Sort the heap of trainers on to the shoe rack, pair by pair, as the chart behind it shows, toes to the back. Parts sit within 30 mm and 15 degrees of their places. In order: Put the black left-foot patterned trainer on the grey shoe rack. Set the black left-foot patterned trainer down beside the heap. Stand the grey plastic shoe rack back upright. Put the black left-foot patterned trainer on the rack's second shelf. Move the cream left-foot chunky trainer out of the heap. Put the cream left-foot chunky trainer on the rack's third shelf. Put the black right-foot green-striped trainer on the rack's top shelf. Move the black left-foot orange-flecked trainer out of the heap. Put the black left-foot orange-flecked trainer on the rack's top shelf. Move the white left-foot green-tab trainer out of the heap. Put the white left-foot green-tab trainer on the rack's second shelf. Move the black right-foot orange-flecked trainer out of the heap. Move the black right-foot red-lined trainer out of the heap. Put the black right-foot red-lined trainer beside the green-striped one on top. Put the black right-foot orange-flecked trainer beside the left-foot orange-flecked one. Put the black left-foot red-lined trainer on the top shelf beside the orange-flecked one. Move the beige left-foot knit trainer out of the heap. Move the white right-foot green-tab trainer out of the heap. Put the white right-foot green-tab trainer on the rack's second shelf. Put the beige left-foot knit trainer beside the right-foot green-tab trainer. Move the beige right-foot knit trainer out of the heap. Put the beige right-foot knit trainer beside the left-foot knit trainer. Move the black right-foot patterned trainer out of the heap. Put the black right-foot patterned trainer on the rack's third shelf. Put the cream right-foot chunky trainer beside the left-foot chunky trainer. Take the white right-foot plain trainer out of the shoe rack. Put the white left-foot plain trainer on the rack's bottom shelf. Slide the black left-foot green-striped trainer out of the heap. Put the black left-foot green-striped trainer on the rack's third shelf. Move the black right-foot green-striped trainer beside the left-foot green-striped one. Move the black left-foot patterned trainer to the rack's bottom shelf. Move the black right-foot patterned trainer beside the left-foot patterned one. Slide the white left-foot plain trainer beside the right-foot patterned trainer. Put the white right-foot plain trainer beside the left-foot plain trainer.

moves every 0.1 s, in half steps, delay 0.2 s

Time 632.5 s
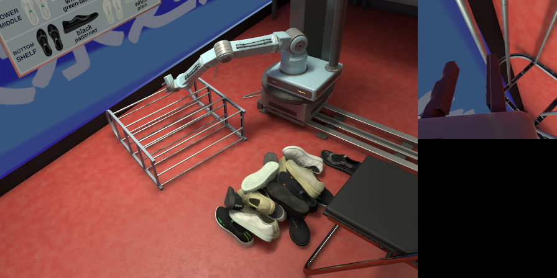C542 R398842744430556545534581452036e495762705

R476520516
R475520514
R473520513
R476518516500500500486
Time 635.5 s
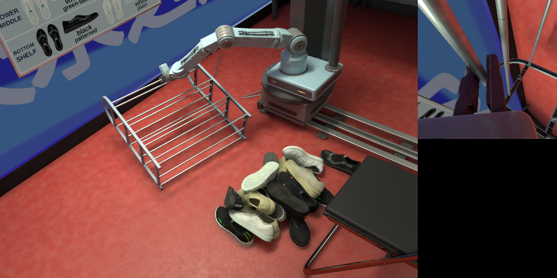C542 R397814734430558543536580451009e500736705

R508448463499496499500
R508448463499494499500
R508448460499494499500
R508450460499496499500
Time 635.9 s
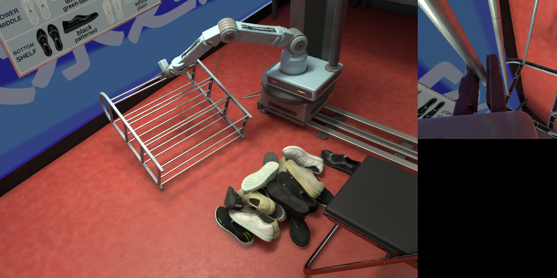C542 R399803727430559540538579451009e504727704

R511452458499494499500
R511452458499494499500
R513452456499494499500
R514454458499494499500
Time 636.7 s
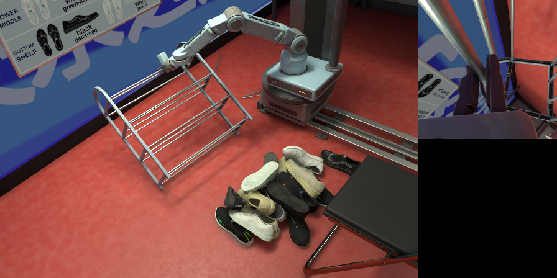C542 R404785710428560534543577453009e512715703

R525462455499494499500
R528464458499494499500
R531466455499494499500
R534468455499496499500
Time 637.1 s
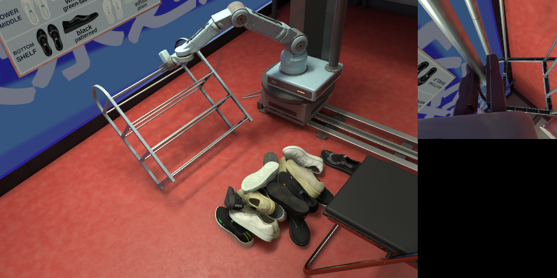C542 R410776699427561530546577455009e518707701

R534472460499496499500
R530476465
R517486480
hold
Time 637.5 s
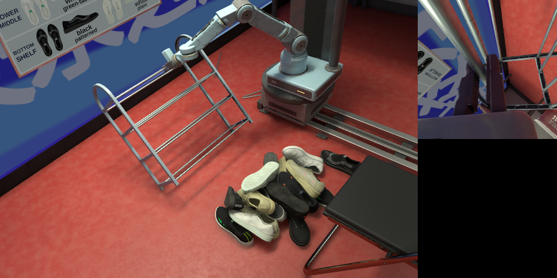C542 R416770690426562527547576456009e523703699

R501498501499500499500
hold
hold
R516490484
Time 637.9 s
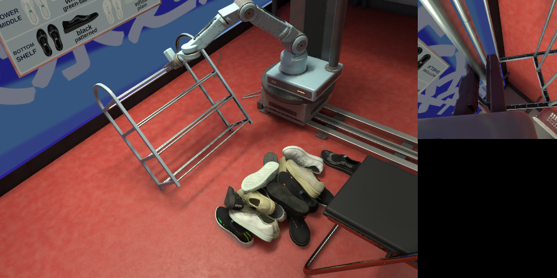C542 R418769688426562526548576456009e525701698

R532482470500498500500
R542478460
R544478459499498499500
R545478457
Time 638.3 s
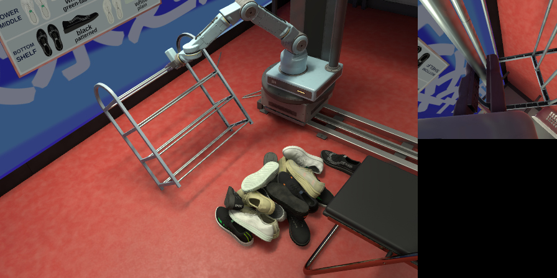C542 R422767684426562526548576456009e529698696

R547478456499500499500
R548482457
R548484457497500500500
R547486459497500500500
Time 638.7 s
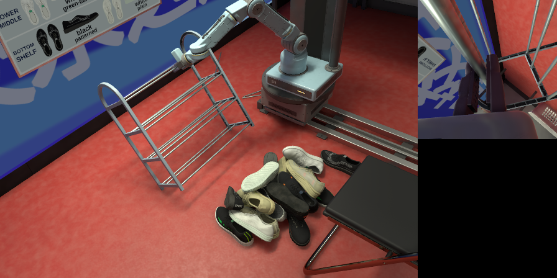C542 R431764676427563525549575456009e534695694

R547486456e524486493
R548488457499500499500e521488493
R548492457497500497500
R549494456
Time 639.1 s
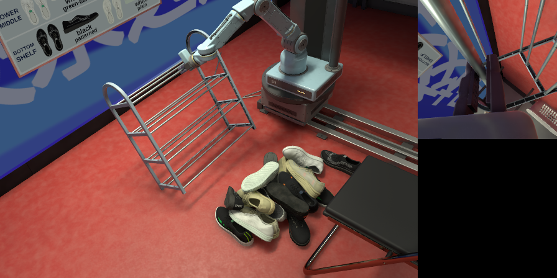C542 R442761666427564525550574455009e542691691

R548496457
R548498457
R549500456
R549502456500498497500
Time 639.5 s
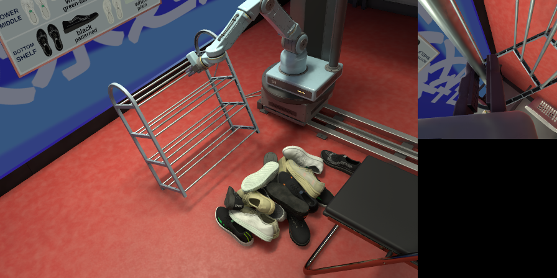C542 R452760656427564524550573454009e547690687

R548504457
R547506459500500497500
R548506457
R547508459500498497500
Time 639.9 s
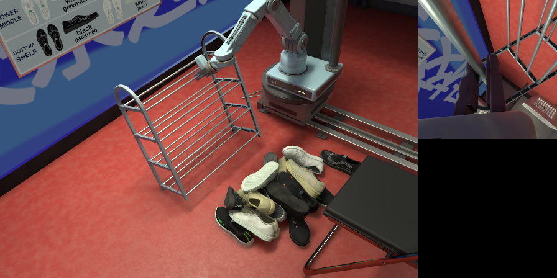C542 R461761648427565523550573453009e551689685

R545510460
R541510465501498496500
R534508469
R530508473501498496500
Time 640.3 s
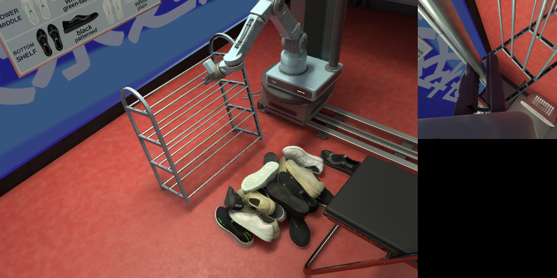C542 R472763638428565523550572453009e556690679

R530508473
R531510474
R531512474
R531512474501498496500
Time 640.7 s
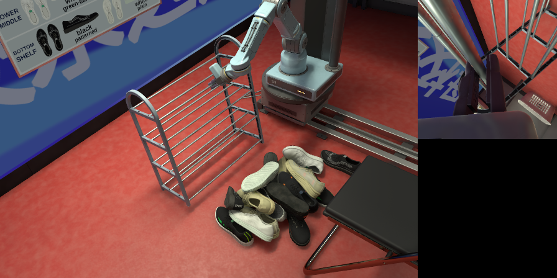C542 R479765632428566523551572452010e559691676

R530512476
R527510479
R524506482
R521502484
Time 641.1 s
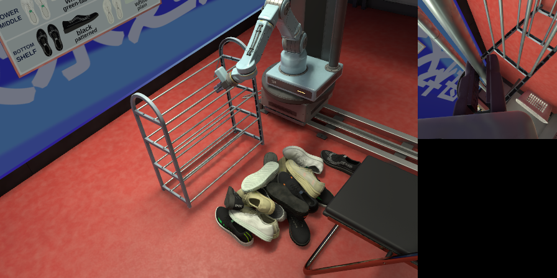C542 R485768626429566522551571452010e561693673

R523498483
R523494483
R524494482
R524494482
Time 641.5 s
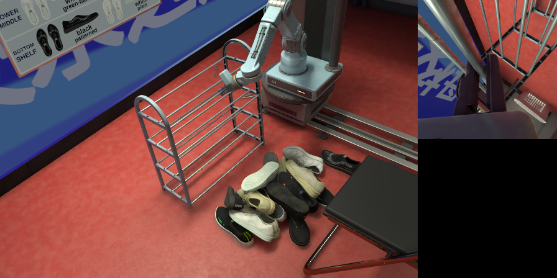C542 R489769623429567523551571452009e563693671

R523494483
R523496483501496499500
R520498483
R514496489
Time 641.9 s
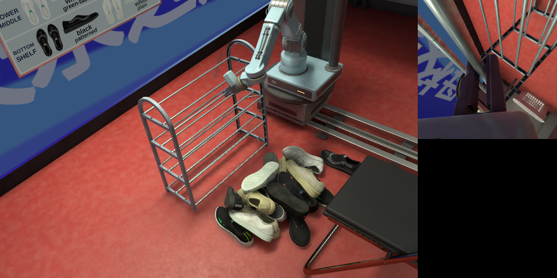C542 R494768619429567523552571452009e565694670

hold
hold
hold
R507498493501496499500
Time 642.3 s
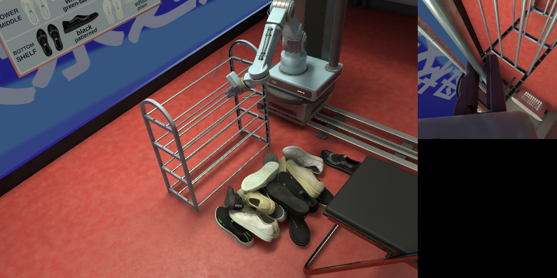C542 R496768617429567522552571453009e566694669

R513500487501494499500e497502497
R517502483e499504496
R516500484501494499500
R516502484
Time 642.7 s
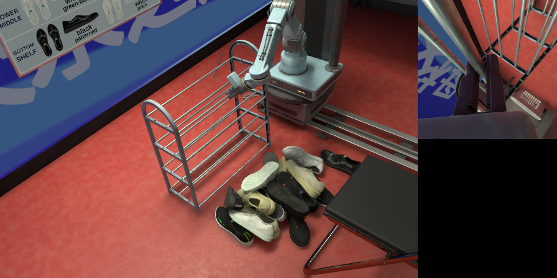C542 R498769616429567521553571453009e566694668

R517502486
R517506486
R516506487
R516506487503498497500
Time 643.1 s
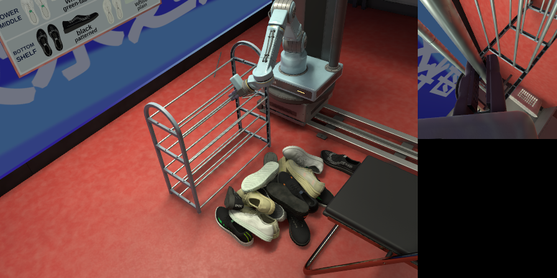C542 R501770613428567520553571454009e567695667

R516506487
R517508486
R516506487
R508504491
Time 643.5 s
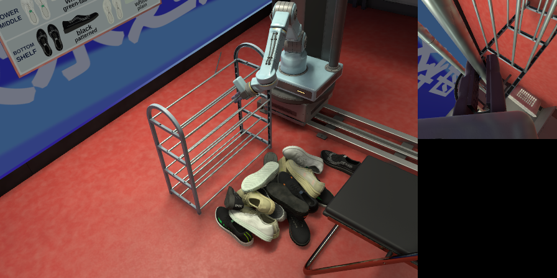C542 R504772610428567520553571454010e568697664

hold
hold
hold
R500500500500500500530
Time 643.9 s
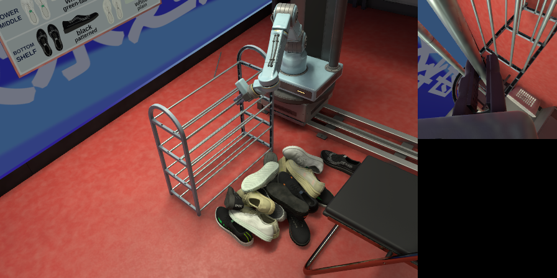C542 R506773608429567520554571454010e568698663

hold
hold
R500500503
hold
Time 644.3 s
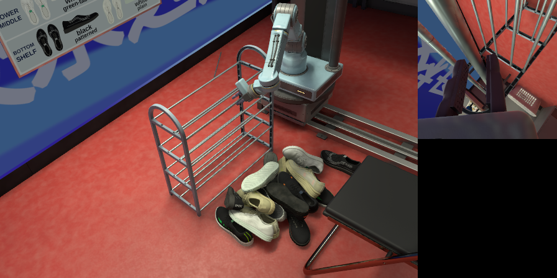C542 R506773608428567520553571454037e569698663

hold
R503504497
R510512493
R520506489
